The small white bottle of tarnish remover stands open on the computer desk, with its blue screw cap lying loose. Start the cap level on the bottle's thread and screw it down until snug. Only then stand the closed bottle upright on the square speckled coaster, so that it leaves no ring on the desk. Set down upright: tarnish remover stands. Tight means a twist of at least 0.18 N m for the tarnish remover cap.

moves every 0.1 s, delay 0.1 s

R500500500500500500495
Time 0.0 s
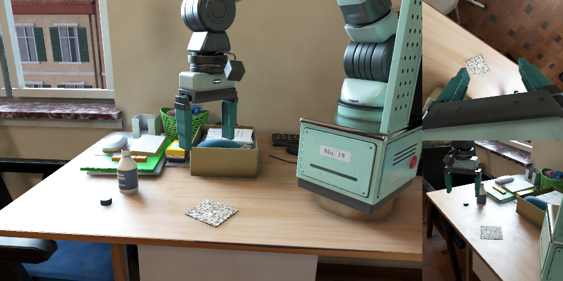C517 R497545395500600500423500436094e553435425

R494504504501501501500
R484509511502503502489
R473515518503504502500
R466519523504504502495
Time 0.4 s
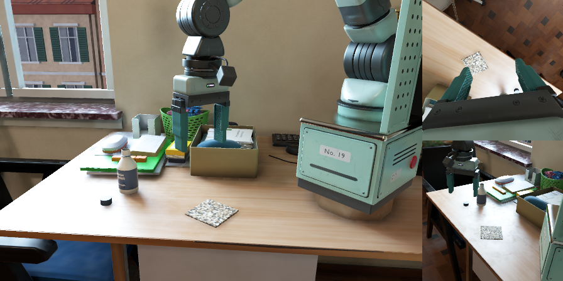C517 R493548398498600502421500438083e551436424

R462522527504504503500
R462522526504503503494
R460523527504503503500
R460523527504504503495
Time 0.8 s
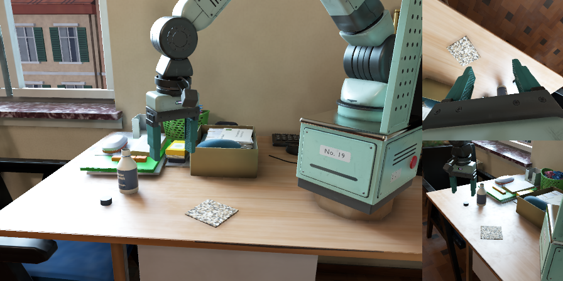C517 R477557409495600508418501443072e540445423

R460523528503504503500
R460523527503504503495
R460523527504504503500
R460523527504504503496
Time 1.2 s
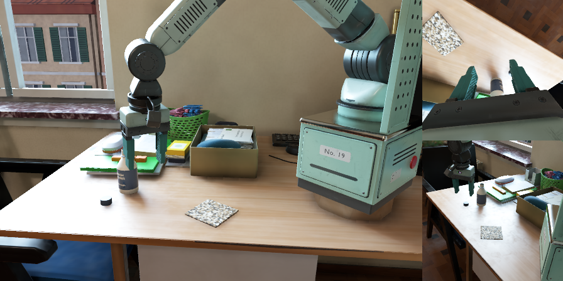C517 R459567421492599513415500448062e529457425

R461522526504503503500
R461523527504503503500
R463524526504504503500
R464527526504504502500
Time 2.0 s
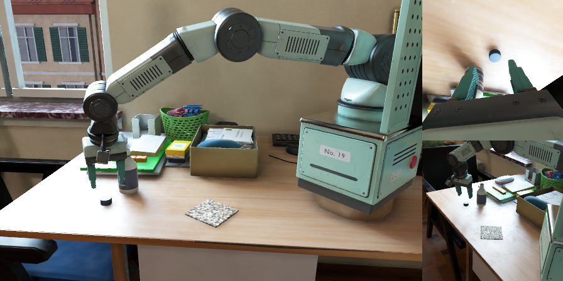C517 R431589442488596526409500458058e511495431

R496515505503503502500
hold
hold
hold
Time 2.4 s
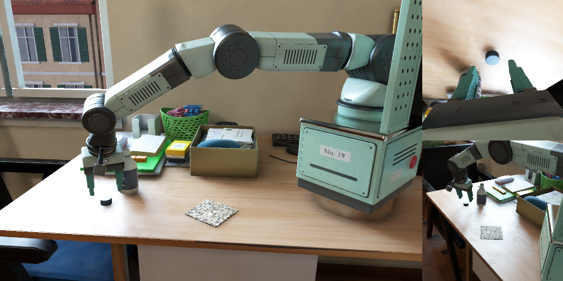C517 R429594443487595530408500461058e510504432

R500502500
R499509501
R499517503
R499520503
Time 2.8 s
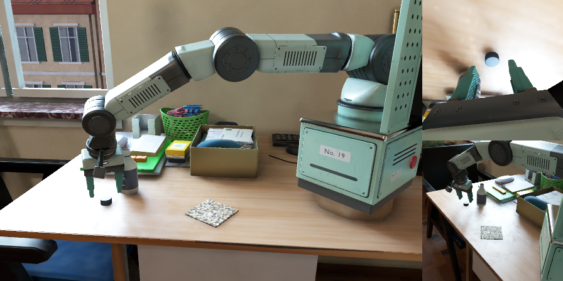C517 R429596444487595530408500460058e510506432

R498517502
R498509501
hold
R500500500
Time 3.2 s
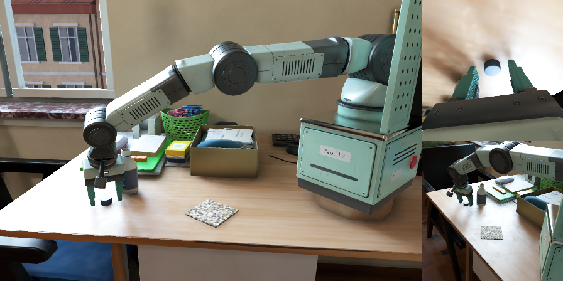C517 R428602445487595530408500460058e510513433

R501501500500500500460
R500500500500500500460
R500500500500500500460
R500500500500500500460
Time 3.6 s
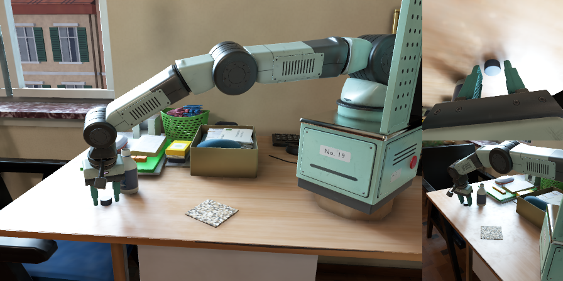C517 R428602445487595530408500460036e510513433

R500500500500500500471
hold
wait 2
R500490500500492500500
R499479500500485500500
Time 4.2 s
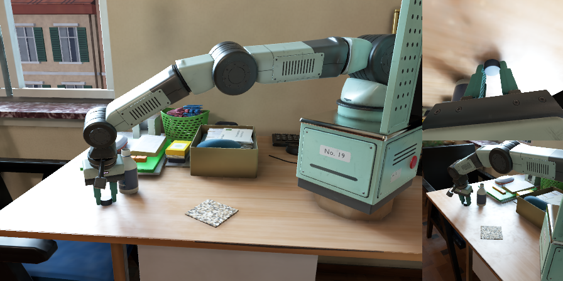C517 R428602445487595530408500460029e510513433

R499468499500482500500
R500464500500482499500
R500458499500482500500
R500457500500482500500
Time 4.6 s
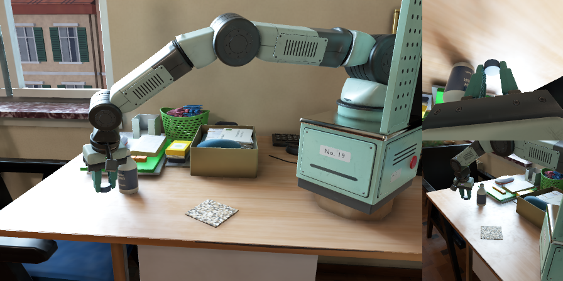C517 R428590445480595526421500439029e511496433

R500456501500482500500
R501458504500482499500
R505462508500482499500
R508467516500482500500
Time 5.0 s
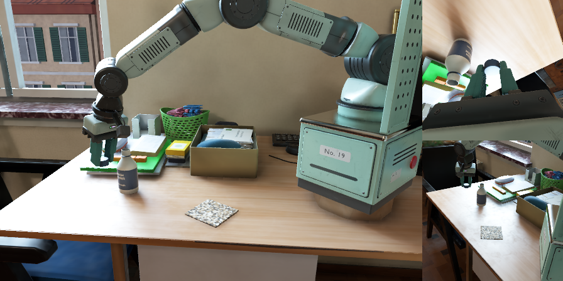C517 R428572445474595520440500420029e515478437

R513483525500483500500
R516497531500482500500
R515506529500482500500
R512507524500482500500
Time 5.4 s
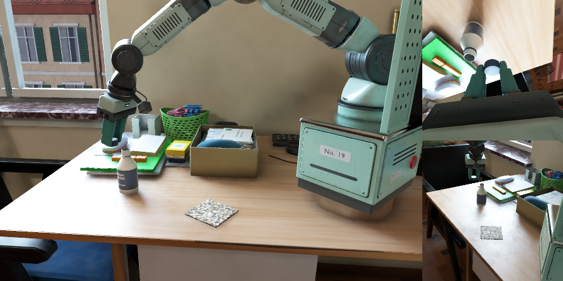C517 R433564455470595512463500407029e520464449

R510507519500482499500
R508504514499483500500
R504502508500490500500
R501501503500497500500
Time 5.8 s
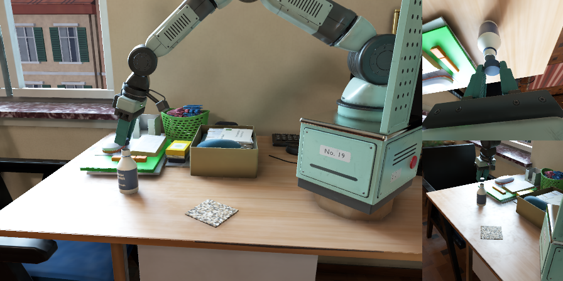C517 R438566463468595504489500401029e522462462

hold
R500500500500500500500
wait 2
R500503498
R500505496
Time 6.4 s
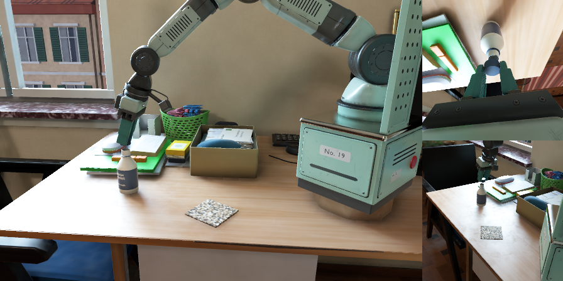C517 R438566464468595503492500400029e522462464

R500507497
R500507499
R500507500
R500506500
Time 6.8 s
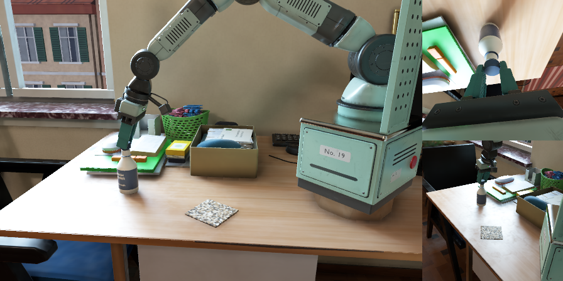C517 R438569463468595503492500400029e521463463

R500504500
hold
hold
R500502500
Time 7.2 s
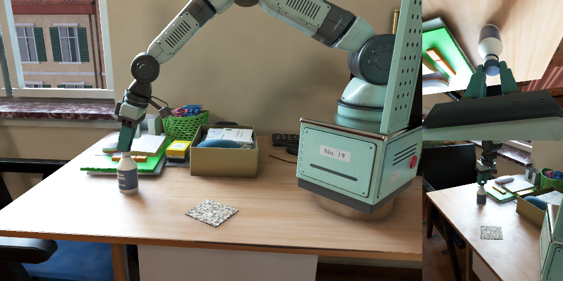C517 R438571463468595503492500400029e521464463

R500504500
R500505500
R500503500500500500514
hold
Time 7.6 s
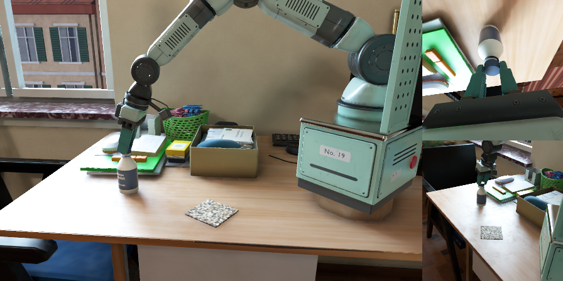C517 R438572463468595503492500400029e520465463

hold
hold
R500500500500499499500
R500501500500495494500
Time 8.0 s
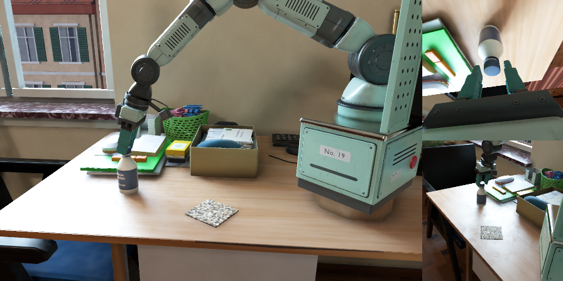C517 R438572463468595503492500400043e520465463

R501502500500490488500
R502502500500487485500
R502501500500486485500
R502501501501487486500
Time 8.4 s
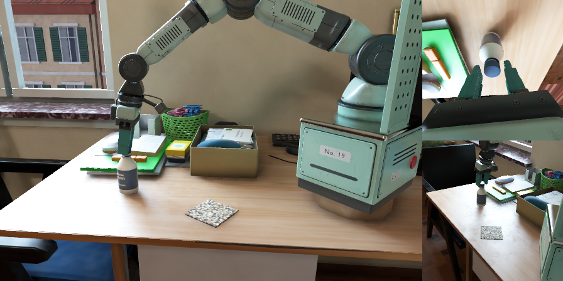C517 R438573463484599499507500400043e518471466

R501501500502484486500
R501501499502471491500
R501501499501456497500
R500500501500448500500
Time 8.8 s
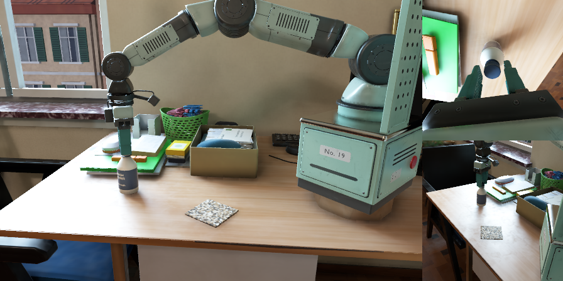C517 R439573463500600500541500409043e514482466

R500500500500446500500
R500500500500446500500
R500500499500447500500
R500501500500447500500
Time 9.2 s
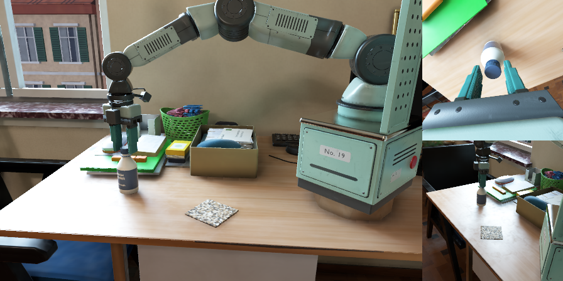C517 R439573463500600500593500464043e514484470

R500501501500446500500
R500500500500446500500
R500499500500446500500
R500500499499447500500
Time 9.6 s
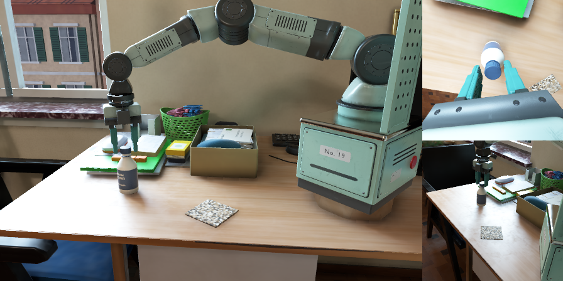C517 R439573463500600500591499541043e514486473

R500500500499450500500
R500500501500469500500
hold
hold
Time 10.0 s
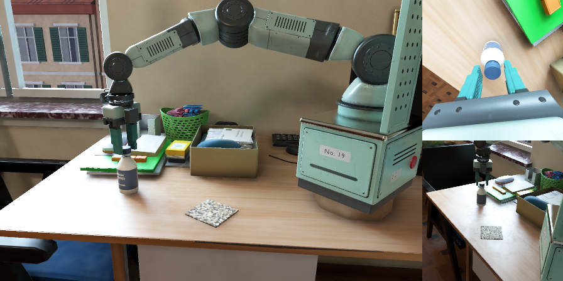C517 R439573463501600500554500584043e515487476

R499500499500500501460
R499500500500500501460
R500500500500500500460
R500500500500500500467
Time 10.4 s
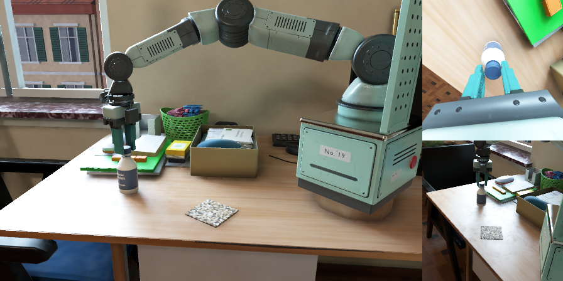C517 R439573463500600500554500584029e515487476

hold
hold
R500501500500502500500
R501505500500509500500
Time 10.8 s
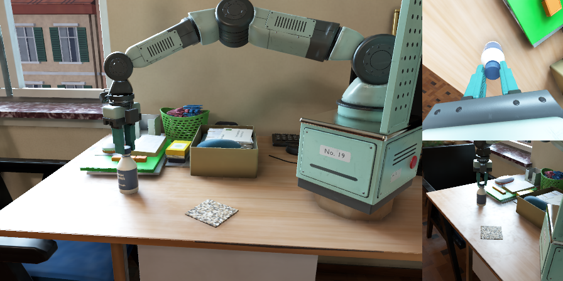C517 R439573463500600500554500584029e515487476

R502509500500518500500
R502510500500534500500e499503499
R502510500500549499500
R502510500500556499500
